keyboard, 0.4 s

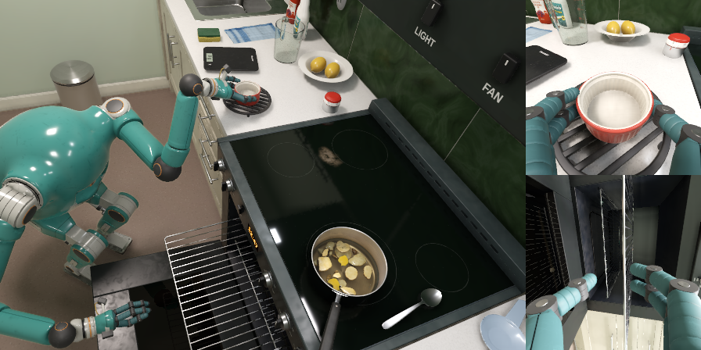R -269 1223 443, 89 22 40, 20 -97 9, 41, tips 0 -30 145, 12 29 147, -12 29 146. L 9 794 1080, 70 43 57, 62 1 -78, 83, tips 0 52 146, 12 -49 147, -12 -47 147. Camera 1764, 7 75 65, 100 -10 0

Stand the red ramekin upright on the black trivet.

L> r3 x13 thumb 0 39 8 index 0 -32 5 middle 0 -29 5
